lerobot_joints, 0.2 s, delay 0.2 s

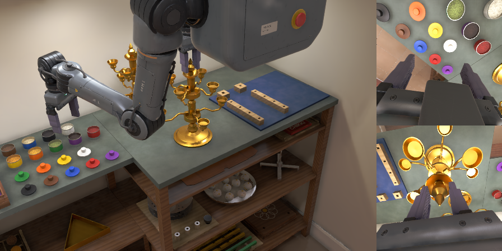R joints 108 9 -117 121 -61 3 -163, 329 -23 293, 0 0 -100, -4 100 0, 38. L joints 10 3 22 97 -4 -108 17, 460 400 170, 0 0 -100, 57 -82 0, 94. Torso joints 654. Base. Camera -722 682 898, 70 -45 -56, -56 -82 -3
{"right_j1.pos": 107.6, "right_j2.pos": 8.6, "right_j3.pos": -116.8, "right_j4.pos": 121.0, "right_j5.pos": -61.0, "right_j6.pos": 3.0, "right_j7.pos": -163.2, "right_grip.pos": 40, "left_j1.pos": 10.4, "left_j2.pos": 2.6, "left_j3.pos": 21.7, "left_j4.pos": 96.9, "left_j5.pos": -3.9, "left_j6.pos": -107.6, "left_j7.pos": 16.7, "left_grip.pos": 100, "t1.pos": 653.9, "forward.pos": 0.0, "left.pos": 0.0, "turn_left.pos": 0.0}

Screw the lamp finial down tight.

{"right_j1.pos": 107.6, "right_j2.pos": 8.6, "right_j3.pos": -116.8, "right_j4.pos": 121.1, "right_j5.pos": -61.0, "right_j6.pos": 2.9, "right_j7.pos": -163.1, "right_grip.pos": 0, "left_j1.pos": 10.4, "left_j2.pos": 2.6, "left_j3.pos": 21.7, "left_j4.pos": 96.9, "left_j5.pos": -3.9, "left_j6.pos": -107.6, "left_j7.pos": 16.7, "left_grip.pos": 100, "t1.pos": 653.9, "forward.pos": 0.0, "left.pos": 0.0, "turn_left.pos": 0.0}
